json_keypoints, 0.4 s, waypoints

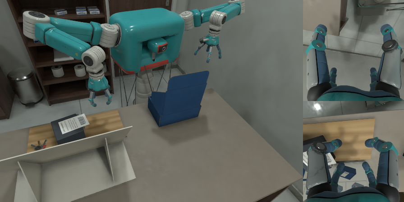R 302 -435 967, 0 1 -100, 88 48 1, 65, tips 0 -40 123, 40 0 123, 0 39 123, -40 0 123. L 301 253 1027, 0 0 -100, -72 -70 0, 126, tips 0 73 123, 72 0 123, 0 -73 123, -73 0 123. Base. Camera 954 -630 1531, -61 45 -65, 55 83 6
{"right": {"points": [302.2, -436.2, 1086.8, 264.9, -455.7, 966.5, 340.1, -415.0, 967.0], "thumb": [0.0, -39.9, 122.7], "index": [39.7, 0.0, 122.7], "middle": [0.0, 39.0, 122.8], "ring": [-39.8, 0.0, 122.6]}, "left": {"points": [300.9, 252.1, 1146.7, 248.8, 201.5, 1026.4, 353.4, 303.5, 1027.0], "thumb": [0.0, 73.2, 122.7], "index": [72.5, 0.0, 123.5], "middle": [0.0, -72.7, 123.0], "ring": [-72.7, 0.0, 123.3]}, "base": [0.0, 0.0, 0.000]}

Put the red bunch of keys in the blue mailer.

{"right": {"points": [301.0, -599.8, 1083.4, 262.9, -618.6, 963.2, 339.6, -579.8, 963.6], "thumb": [0.0, -40.2, 122.8], "index": [40.0, 0.0, 122.8], "middle": [0.0, 39.3, 122.9], "ring": [-40.1, 0.0, 122.7]}, "left": {"points": [301.1, 252.0, 1146.6, 249.0, 201.5, 1026.3, 353.6, 303.5, 1026.9], "thumb": [0.0, 72.7, 122.6], "index": [72.8, 0.0, 123.4], "middle": [0.0, -73.6, 122.9], "ring": [-72.4, 0.0, 123.4]}}
